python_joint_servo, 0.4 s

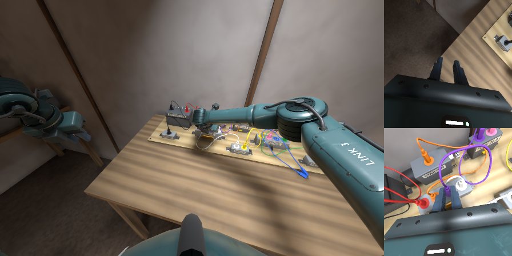R joints 91 7 -117 64 -125 70 -77, 663 -108 80, 61 -35 -71, -50 -87 0, 13. L joints 129 81 -120 122 -102 79 -124, 436 379 210, 42 10 -90, 26 -97 1, 26. Torso joints 385. Base. Head 0 38. Camera 113 0 506, 79 0 -61, 0 -100 0
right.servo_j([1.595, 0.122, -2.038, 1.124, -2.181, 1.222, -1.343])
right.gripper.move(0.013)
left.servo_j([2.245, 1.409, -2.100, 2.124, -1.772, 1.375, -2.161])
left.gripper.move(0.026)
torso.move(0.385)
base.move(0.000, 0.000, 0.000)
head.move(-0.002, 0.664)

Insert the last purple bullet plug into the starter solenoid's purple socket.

right.servo_j([1.571, 0.111, -2.044, 1.090, -2.175, 1.201, -1.355])
right.gripper.move(0.000)
left.servo_j([2.241, 1.396, -2.102, 2.110, -1.767, 1.370, -2.161])
